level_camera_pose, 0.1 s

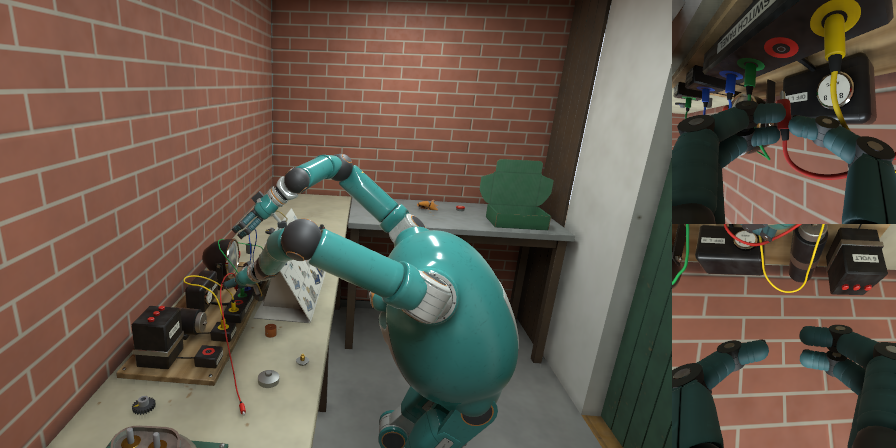R -275 424 1210, -74 67 -2, 4 1 -100, 26, tips 0 -22 130, 12 21 131, -12 21 131. L -302 636 1291, -55 57 61, -75 -1 -66, 4, tips 0 13 130, 12 -7 130, -12 -10 131. Base. Camera 752, 1 31 95, 100 -4 0
R431606553426567498504501400026t500500500i500500500m500500500 L424659573445557561425499434004t500500500i500500500m500500500 B500500500

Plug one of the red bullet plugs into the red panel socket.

R431606553426567498504502400025m500501500 L424660573445556562424497435001t500497498m500503498
